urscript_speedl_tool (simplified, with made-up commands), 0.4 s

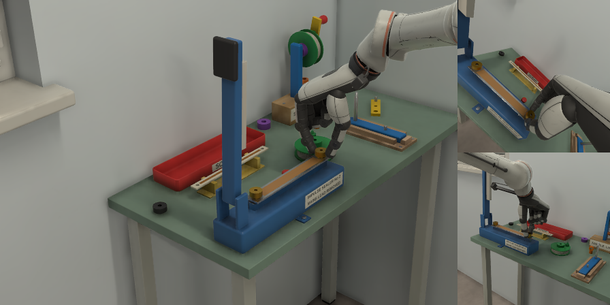R 166 735 1414, 1 100 0, -84 0 54, 9, tips 22 45 176, 22 86 178, 9 63 89, -14 60 79, -31 59 72. Camera 831, -2 46 89, 100 4 0

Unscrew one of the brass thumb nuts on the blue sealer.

speedl(in_tool([0.000, 0.000, 0.000, 0.00, 0.00, 0.00]), a=5)
rq_move(224)
set_thumb([-0.002, -0.030, 0.004])
set_index([-0.005, 0.035, 0.004])
set_middle([0.000, -0.001, 0.008])
set_ring([0.000, 0.000, 0.006])
set_little([0.001, -0.002, 0.005])
